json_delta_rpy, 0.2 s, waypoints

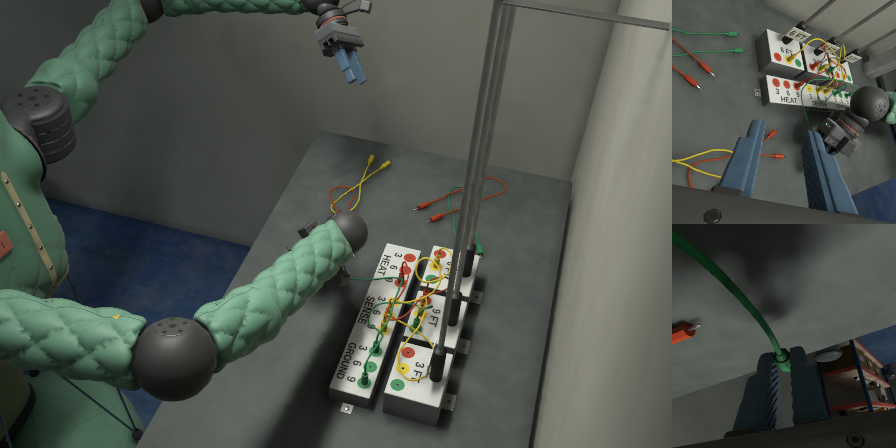R 609 302 52, -60 33 -73, -44 -90 -4, 12. L 641 614 305, 58 -59 -55, -34 -80 50, 31. Base. Camera 1032 -835 1249, -21 71 -68, 95 30 1

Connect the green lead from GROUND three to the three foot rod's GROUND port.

{"right": {"position": {"x": 8.1, "y": -14.0, "z": 36.3}, "rotation": {"roll": 2.4, "pitch": -7.9, "yaw": 1.3}, "grip": 0.00}, "left": {"position": {"x": -0.8, "y": -0.5, "z": 0.0}}}
